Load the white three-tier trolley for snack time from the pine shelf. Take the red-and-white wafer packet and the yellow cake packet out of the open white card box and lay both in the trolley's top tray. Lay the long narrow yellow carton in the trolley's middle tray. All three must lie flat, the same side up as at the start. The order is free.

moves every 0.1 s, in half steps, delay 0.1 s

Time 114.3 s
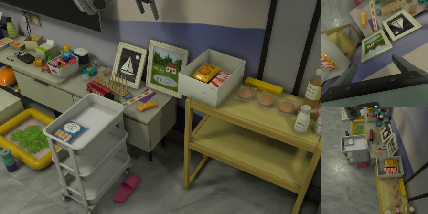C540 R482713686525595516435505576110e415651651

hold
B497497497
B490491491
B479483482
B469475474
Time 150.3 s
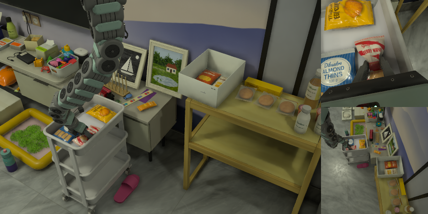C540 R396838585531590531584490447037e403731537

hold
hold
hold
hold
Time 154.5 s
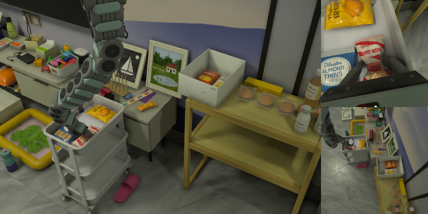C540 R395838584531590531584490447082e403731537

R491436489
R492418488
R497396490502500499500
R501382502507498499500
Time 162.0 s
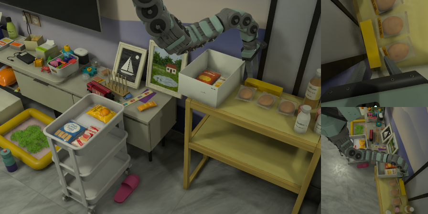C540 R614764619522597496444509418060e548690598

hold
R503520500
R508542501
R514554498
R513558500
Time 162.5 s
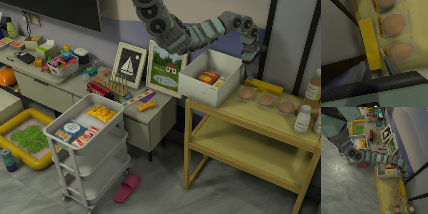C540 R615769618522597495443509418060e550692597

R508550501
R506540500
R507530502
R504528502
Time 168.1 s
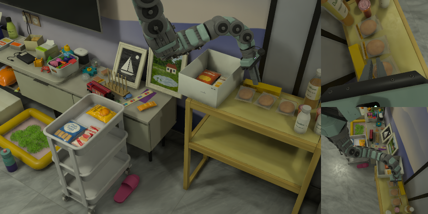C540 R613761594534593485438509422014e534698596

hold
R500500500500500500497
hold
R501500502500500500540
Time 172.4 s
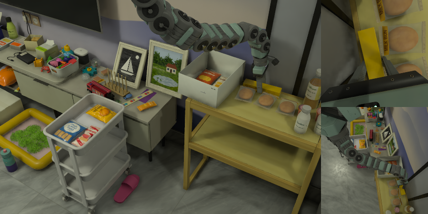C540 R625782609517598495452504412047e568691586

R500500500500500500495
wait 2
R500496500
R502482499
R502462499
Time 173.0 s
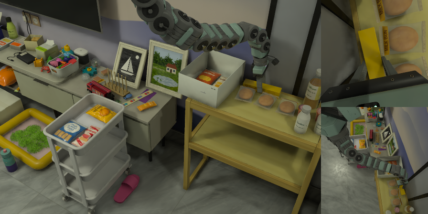C540 R625781609517598495452504412046e568691586

R500442500500498500505
R497428500
R499428493498498501500
R500436484497494500500
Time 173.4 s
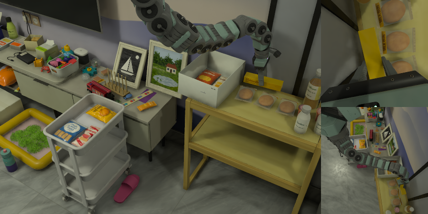C540 R625769608518598496453505412046e564690587

R495454457496490501500
R489470425497490503500
R488484400497488503500
R487492393496486501500
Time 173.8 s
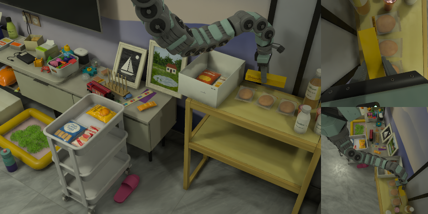C540 R624759597518598497459505409045e559689587

R485500390494486502500e481516466
R488502390496488501500e489512462
R489506388497488503500e492516454
R488510390496488501500e495514454
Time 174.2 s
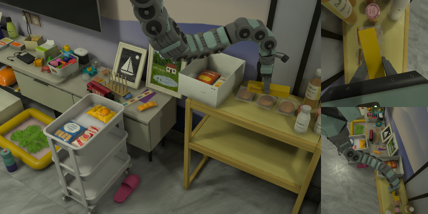C540 R622759574518598497468503405045e555693579

R490516393496488501500e497514453
R487526404497488503500
R490540427498492501500
R495550454498494501500
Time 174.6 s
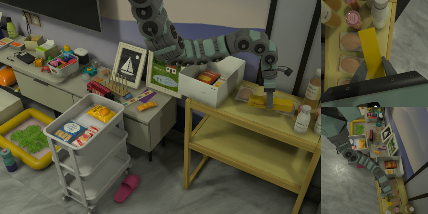C540 R619764553517598497476501403045e554697568

R498560476
R499560490
R499548496500500497500
R499536498
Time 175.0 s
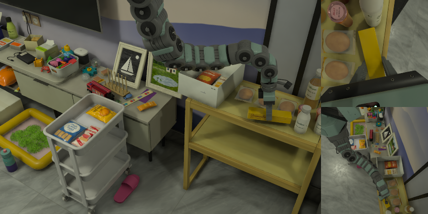C540 R619776548516599496478500402045e553703562

R501528502
R500524503
R500512500
hold
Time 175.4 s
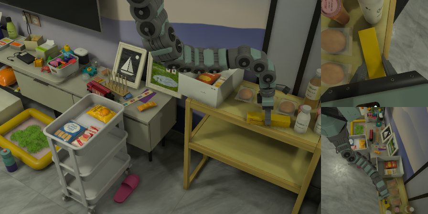C540 R619782548517599496478500402045e552707561

hold
R502502499500500500513
hold
hold
hold
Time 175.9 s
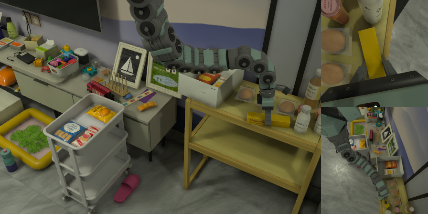C540 R619782548517599497478500402045e552707560

hold
hold
R498500501499500498500
R491500502497500490500
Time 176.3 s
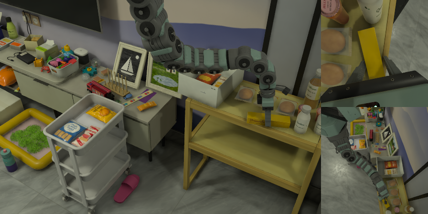C540 R619782548517599497478500402058e552707560

R485500504496500480500
R472500508494500468500
R467500507490500461500e375534556
R464502507489500459500
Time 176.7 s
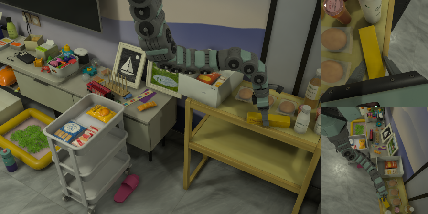C540 R617782548527596495478501402058e540711566

R471502506490500464500
R480500501491500471500
R484500503493500477500
R490500503496500483500
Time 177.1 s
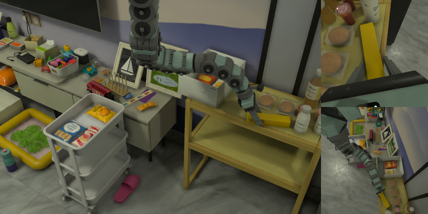C540 R609782550552585489479500402058e518717573

R488504505497500487500
R496500501
hold
hold
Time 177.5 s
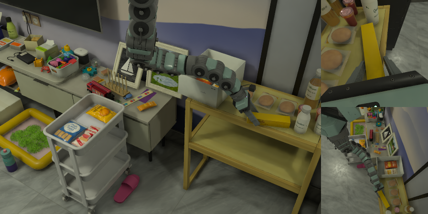C540 R607782550560579487479500402058e510719575

R500500500
hold
hold
R500500500500500500494
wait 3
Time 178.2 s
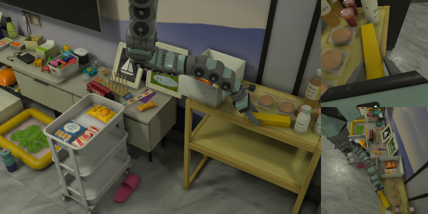C540 R608782550560579487479500402058e510719575

R500500500500500500494
R500500500500500500494
R500500500500500500494
R500500500500500500494
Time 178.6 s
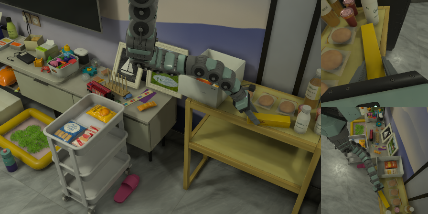C540 R608782550560579487479500402046e510719575

hold
R500500500500500500494
R500496500
R500482500
R499466498
R486458483499502498500
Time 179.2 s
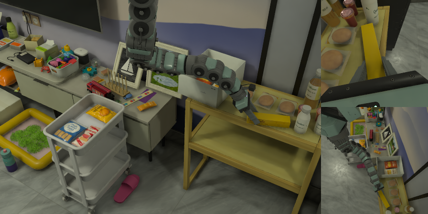C540 R607781550560579487479500402045e510718575

R466460463499506498500
R440476438499508496500
R420494421499508496500
R401514421499500498500
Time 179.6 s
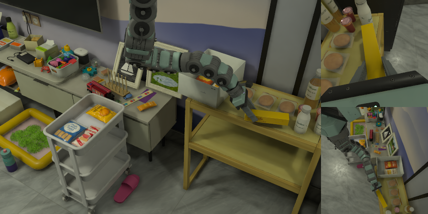C540 R601773543561578486476501403045e504716574

R394526437497490500500
R393534460497480500500
R395542484498470501500e391526443
R405542499498466501500
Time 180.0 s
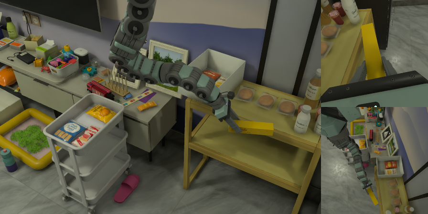C540 R582776531562577488480501402045e484722562

R418536509500468500500
R425534511500470500500
R426536515501468502500e433498458
R426536518500468503500
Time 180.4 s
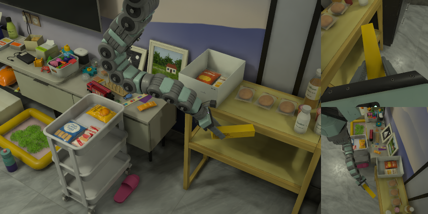C540 R563784531563577502504500400045e464725551

R430534520501468502500
R426536521501464502500
R414542526500456503500
R399550533498450501500
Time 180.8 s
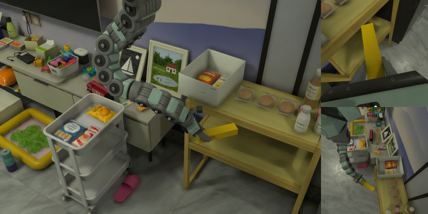C540 R546793535559578520531500405045e451721537

R388552535498442501500e466470408
R384550533498436501500e480482427
R390542538500432503500
R392536539500432503500
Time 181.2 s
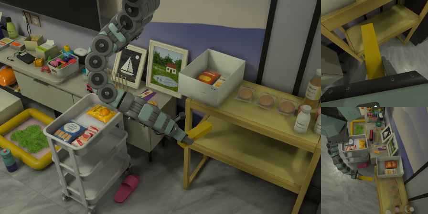C540 R523804541546579541567499426045e443715518

R397530540501430502500
R400528540501430502500
R408522536501430502500
R409518535501428502500
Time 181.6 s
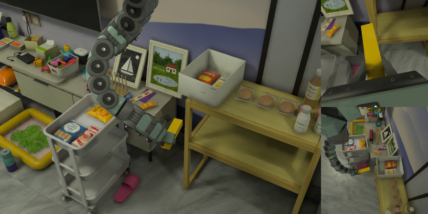C540 R501811549521579557594499467045e444716510

R414514531501428502500
R418512530501430502500
R421508528503430503500
R423504526503430503500
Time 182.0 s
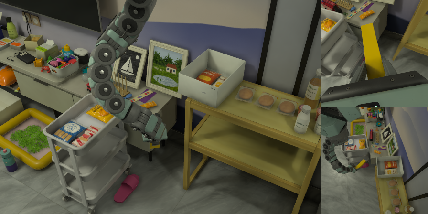C540 R482815555490580560598499518045e450718506

R430502525503430503500
R433500523503432503500
R446498520503442503500
R456496516503452503500e517520530
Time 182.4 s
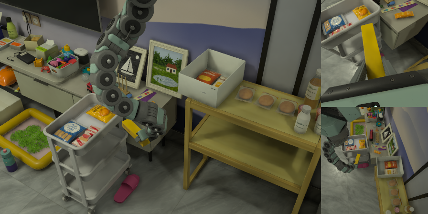C540 R467816559460579547577500564045e457722508

R468496512503464503500e511516528
R481498511501476502500e510512521
R491498505501488502500
hold
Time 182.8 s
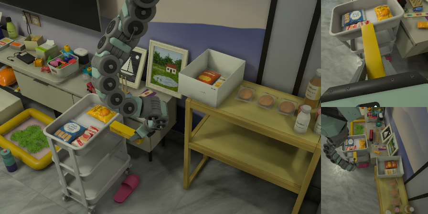C540 R460816561449578536557500582045e460726513

R501498502
hold
hold
hold
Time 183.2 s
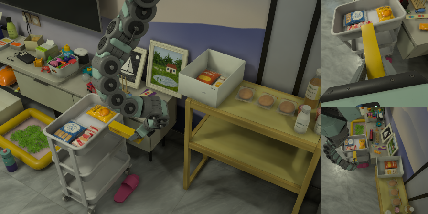C540 R459816562447578534555500584045e460726513

hold
R500506500e500506503
R500516500e500518503
R500528500e500530500
R500538500e502540499
R500548500e503546500
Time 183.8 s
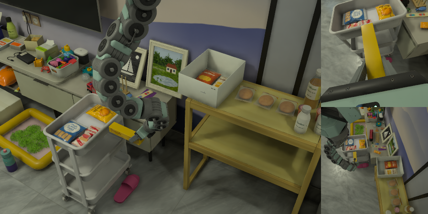C540 R459818562447578534555500584045e460729513

R501552502e503548503
R500546500e501544502
R500540500e500540500
R497540500e500540500
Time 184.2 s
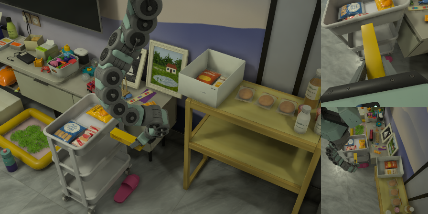C540 R459830562447578534555500584045e460739514

R498540501e500540500
R500538500e502538499
R500536500e502538499
R500538500e500540500
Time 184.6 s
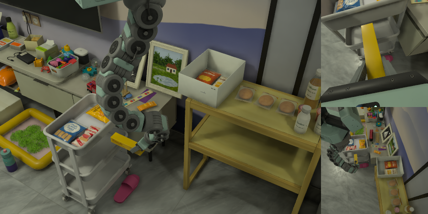C540 R459838562447578534555500584045e460747514

R499540498e500542500
R500540500e500540500
R500538500e502540499
R500538500e502540499
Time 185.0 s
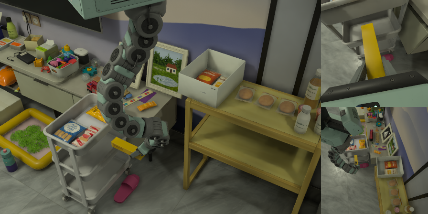C540 R459847562447578534555500584045e460756514

R500538500e500540500
R500538500e500540500
R500536500e500540500
R500530500e497536497
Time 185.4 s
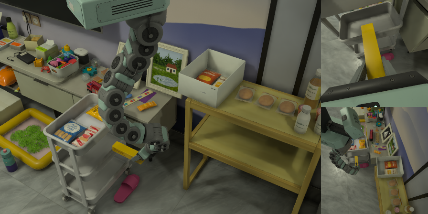C540 R459855562447578534555500584045e460764514

R500520500e500526497
hold
hold
hold
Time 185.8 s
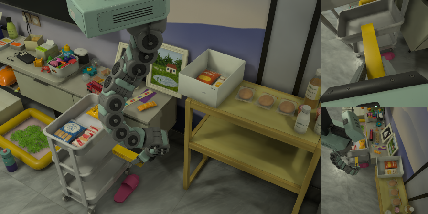C540 R459859561447578534555500584045e460770513

R501500502
hold
hold
R488500508
R472500516501500502500
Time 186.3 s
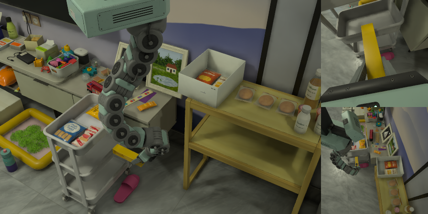C540 R459859562447578534555500584045e460770513

R451502529503500503500
R440502538504500505500
R431500543504500507500
R428500542505500509500
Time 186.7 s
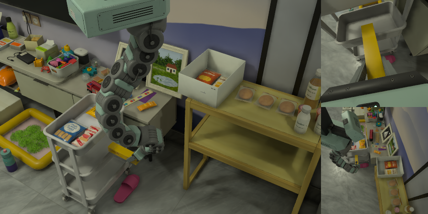C540 R452860566447577535555500584045e454770517

R430500544506500508500
R431502543505500506500
R433502544506500508500
R433502544505500509500e467500538
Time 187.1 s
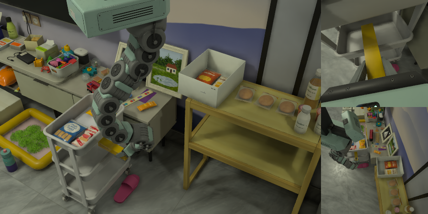C540 R435860576442573537554500584045e445770524

R433502544506500510500e473502539
R431500545508500512500
R433504544509500513500
R434508543510500515500
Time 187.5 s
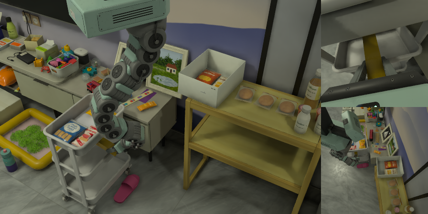C540 R421861586437567540554500584045e439771532

R437516543510500515500
R439524539511500517500
R452544530506500508500
R469562519497500497500
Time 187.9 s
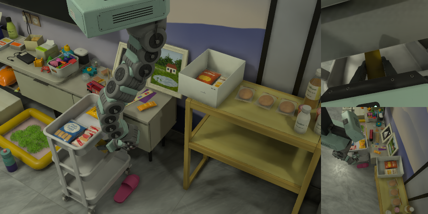C540 R408864594431557544554500584045e442777537

R479572512489500483500
R485572507482500476500
R490558506484500475500
R493540504486500480500
